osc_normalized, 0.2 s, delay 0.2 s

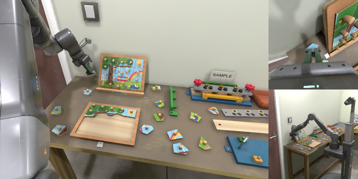R 738 186 897, 37 -18 -91, -46 -89 0, 11. Base. Camera 27 -186 1331, 79 12 -60, 16 -99 2

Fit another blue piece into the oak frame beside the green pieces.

[-0.132, -0.086, 0.024, 0.002, -0.002, -0.229, 1.00, 0.000, 0.000, 0.000]
